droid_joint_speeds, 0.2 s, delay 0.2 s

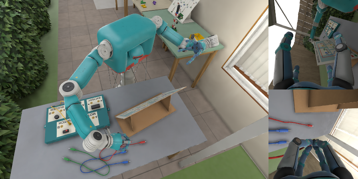R joints 45 81 -43 64 -47 71 130, 529 -503 131, 36 62 -70, 70 32 64, 3, tips 0 -11 120, 3 0 122, 0 6 123, -14 0 121. L joints 57 32 -10 90 125 -81 19, 455 89 361, -28 -96 -7, -86 28 -42, 126, tips 0 73 123, 73 0 123, 0 -73 123, -73 0 123. Torso joints 369. Base. Camera 683 -640 880, -40 44 -80, 71 70 3

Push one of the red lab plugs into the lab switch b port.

[-1.12, 0.66, 0.52, 0.19, 0.93, 0.16, -1.59, 1.00, 0.000, 0.000, 0.000, 0.000, 0.000, 0.000, 0.000, 0.000, 0.000, 0.000, 0.000, 0.000, 0.00, 0.00, 0.00, 0.00, 0.00, 0.00, 0.00, 0.00, 0.000, 0.000, 0.000, 0.000, 0.000, 0.000, 0.000, 0.000, 0.000, 0.000, 0.000, 0.000, 0.000, 0.000, 0.000, 0.00]
